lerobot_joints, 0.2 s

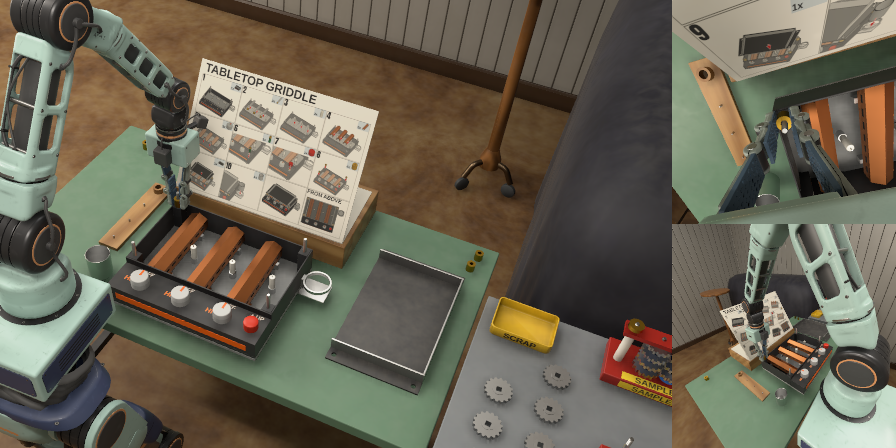R joints 1 24 -7 121 5 35 -8, 433 -49 108, 0 0 -100, -4 -100 0, 18. Torso joints 404. Base. Camera -608 -727 1241, 69 20 -70, 35 -93 8
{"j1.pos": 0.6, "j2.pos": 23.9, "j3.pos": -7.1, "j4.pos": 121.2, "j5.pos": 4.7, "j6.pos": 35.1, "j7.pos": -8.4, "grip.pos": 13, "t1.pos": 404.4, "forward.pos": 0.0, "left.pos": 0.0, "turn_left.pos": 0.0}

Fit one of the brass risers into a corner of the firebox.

{"j1.pos": 0.7, "j2.pos": 24.0, "j3.pos": -7.1, "j4.pos": 121.1, "j5.pos": 4.7, "j6.pos": 35.2, "j7.pos": -8.4, "grip.pos": 21, "t1.pos": 404.4, "forward.pos": 0.0, "left.pos": 0.0, "turn_left.pos": 0.0}
